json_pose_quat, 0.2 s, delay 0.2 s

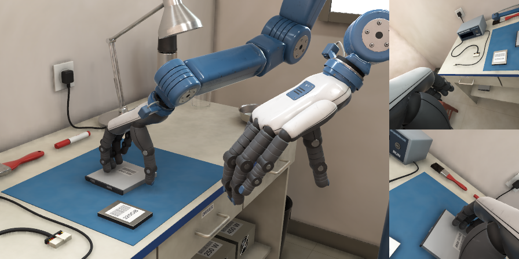R 713 -92 35, 0 0 -100, 70 -71 0, 108, tips 21 3 177, 30 130 178, 5 134 178, -18 131 173, -39 133 153. L 507 331 196, 0 0 -100, -100 0 0, 136, tips 21 15 175, 30 -148 177, 6 -149 178, -18 -150 173, -40 -147 146. Camera 830 1014 562, -23 -91 -35, -97 24 3
{"right": {"position": [0.713, -0.092, 0.035], "rotation": [0.001, -0.926, -0.378, -0.003], "gripper": 0.108, "thumb": [0.021, 0.003, 0.177], "index": [0.030, 0.130, 0.178], "middle": [0.005, 0.134, 0.178], "ring": [-0.018, 0.131, 0.173], "little": [-0.039, 0.133, 0.153]}, "left": {"position": [0.507, 0.331, 0.196], "rotation": [0.001, 0.707, -0.707, -0.001], "gripper": 0.136, "thumb": [0.021, 0.015, 0.175], "index": [0.030, -0.148, 0.177], "middle": [0.006, -0.149, 0.178], "ring": [-0.018, -0.150, 0.173], "little": [-0.040, -0.147, 0.146]}}

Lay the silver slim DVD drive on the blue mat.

{"right": {"position": [0.713, -0.093, 0.056], "gripper": 0.106, "thumb": [0.021, 0.004, 0.177], "index": [0.030, 0.129, 0.179], "middle": [0.005, 0.131, 0.178]}, "left": {"rotation": [0.000, 0.707, -0.707, -0.001]}}
